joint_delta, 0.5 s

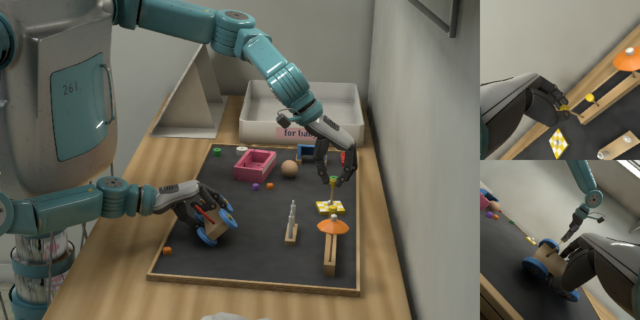R joints 17 23 -66 102 -62 -36 85, 420 33 51, 60 35 -72, 62 36 70, 26, tips 15 20 124, 15 77 125, 6 45 63. L joints 84 20 -91 68 46 -67 73, 649 139 139, -1 0 -100, -97 -24 1, 11, tips 15 -32 124, 24 -57 125, 7 -59 126. Torso joints 328. Base. Camera 1039 -1370 791, -34 86 -37, 93 37 1

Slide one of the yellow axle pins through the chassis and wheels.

R500500500497499500501485t502516497i503478495m500500500 L517494582456708445336489t500492498i499504499m499505498 B500500500
